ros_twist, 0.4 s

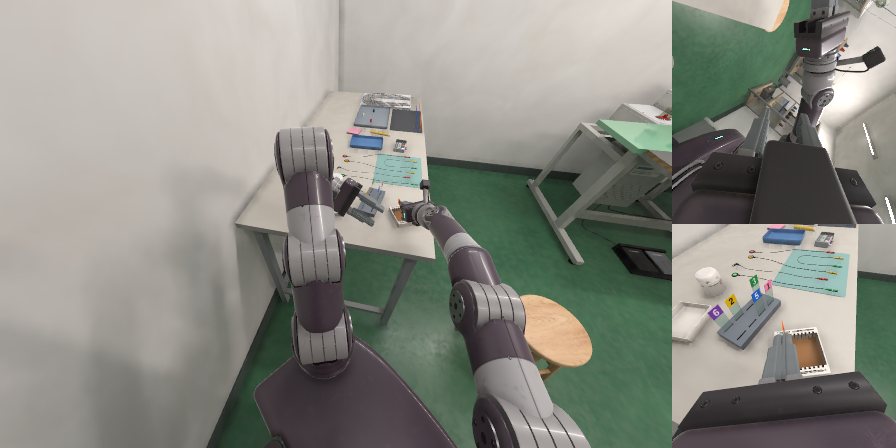R 565 371 94, 44 73 -53, 88 -45 11, 0. L 362 342 196, 41 -84 -36, 52 -11 85, 40. Camera -8 65 648, 43 52 -74, 77 -63 0

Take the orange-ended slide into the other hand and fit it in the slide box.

right_twist: {linear: {x: 0.009, y: 0.011, z: -0.048}, angular: {x: 0.21, y: 0.15, z: 0.00}}
right_gripper: {position: 0.000}
left_twist: {linear: {x: 0.000, y: 0.000, z: 0.000}, angular: {x: 0.00, y: 0.00, z: 0.00}}
left_gripper: {position: 0.040}
